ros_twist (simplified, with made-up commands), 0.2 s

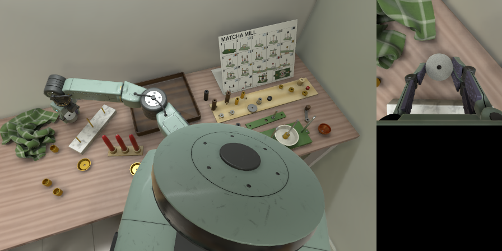R 509 678 45, 9 28 -96, 95 -32 0, 52. Base. Camera 10 53 941, 50 8 -86, 14 -99 -1

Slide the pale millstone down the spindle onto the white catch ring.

twist: {linear: {x: 0.024, y: -0.159, z: 0.133}, angular: {x: -0.01, y: 0.00, z: 0.04}}
gripper: {position: 0.048}
cmd_vel: {linear: {x: 0.000, y: 0.000}, angular: {z: 0.00}}
